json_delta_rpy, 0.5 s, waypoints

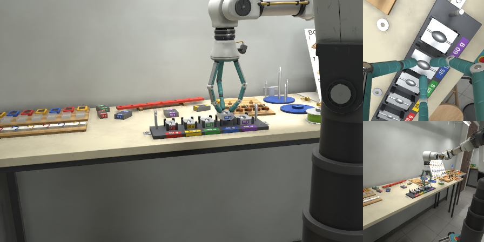R 432 -267 60, 0 0 -100, -76 65 0, 26, tips 0 -19 199, 16 10 199, -17 10 199. Base. Camera -183 697 342, 61 -75 -27, -78 -63 -3

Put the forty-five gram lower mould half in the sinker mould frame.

{"arm": {"position": {"x": -0.6, "y": 0.0, "z": -17.9}, "grip": 0.14, "thumb": {"thumb_x": 0.0, "thumb_y": 0.2, "thumb_z": 0.0}, "index": {"index_x": 0.3, "index_y": -0.2, "index_z": 0.4}, "middle": {"middle_x": 0.1, "middle_y": 0.2, "middle_z": 1.2}}, "base": {"forward": 0.0, "left": -0.1, "turn_left": 0.0}}
